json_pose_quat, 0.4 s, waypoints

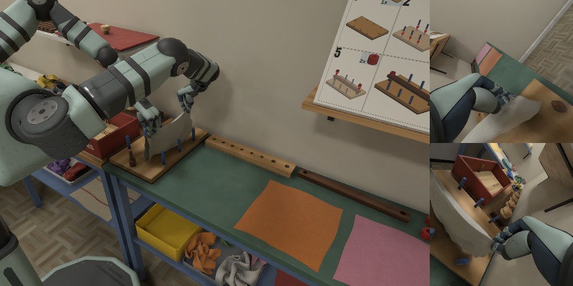R 595 -124 150, 1 1 -100, 1 100 1, 0, tips 13 30 104, 18 39 104, 6 38 105, -11 38 103. L 396 -122 152, -1 1 -100, 1 100 1, 0, tips 14 -39 102, 20 -46 107, 4 -44 104, -11 -38 102. Base. Camera -171 -744 694, 69 44 -58, 55 -84 2
{"right": {"position": [0.595, -0.124, 0.150], "rotation": [0.002, 0.007, 1.000, 0.006], "gripper": 0.000, "thumb": [0.013, 0.030, 0.104], "index": [0.018, 0.039, 0.104], "middle": [0.006, 0.038, 0.105], "ring": [-0.011, 0.038, 0.103]}, "left": {"position": [0.396, -0.122, 0.152], "rotation": [0.004, -0.006, -1.000, -0.005], "gripper": 0.000, "thumb": [0.014, -0.039, 0.102], "index": [0.020, -0.046, 0.107], "middle": [0.004, -0.044, 0.104], "ring": [-0.011, -0.038, 0.102]}, "base": [0.000, 0.000, 0.000]}

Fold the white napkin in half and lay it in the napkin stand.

{"right": {"position": [0.595, -0.104, 0.136], "rotation": [0.003, 0.007, 1.000, 0.003], "thumb": [0.016, 0.052, 0.094], "index": [0.016, 0.024, 0.096], "middle": [0.004, 0.031, 0.101], "ring": [-0.011, 0.039, 0.103]}, "left": {"position": [0.396, -0.101, 0.137], "rotation": [0.003, 0.003, -1.000, 0.000], "thumb": [0.016, -0.055, 0.093], "index": [0.015, -0.025, 0.098], "middle": [0.004, -0.037, 0.101], "ring": [-0.010, -0.039, 0.103]}, "base": [0.000, 0.000, -0.001]}
